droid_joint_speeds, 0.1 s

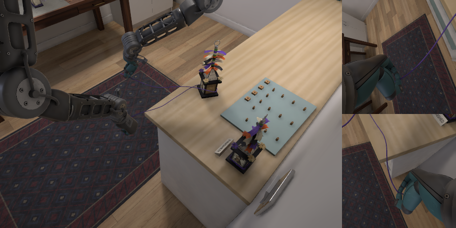R joints 32 32 -125 86 13 -34 78, 66 -152 817, -54 -19 -82, 65 53 -55, 0, tips 18 37 106, 19 50 107, 7 45 63, -11 43 55. L joints 10 18 -121 88 20 -59 -140, -130 27 869, -9 -56 -82, 46 -76 46, 0, tips 17 -39 105, 20 -48 106, 7 -45 63, -10 -43 56. Torso joints 686. Base. Camera 603 -383 1612, -44 44 -79, 70 72 1

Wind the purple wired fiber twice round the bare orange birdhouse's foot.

[0.18, 0.14, 0.08, 0.24, 0.39, -0.09, -0.45, 1.00, 0.000, 0.000, 0.000, 0.000, 0.000, 0.000, 0.000, 0.000, 0.000, 0.000, 0.000, 0.000, -0.23, 0.13, -0.09, -0.01, -0.21, -0.17, -0.18, 1.00, 0.000, 0.000, 0.000, 0.000, 0.000, 0.000, 0.000, 0.000, 0.000, 0.000, 0.000, 0.000, 0.007, 0.000, 0.000, 0.00]
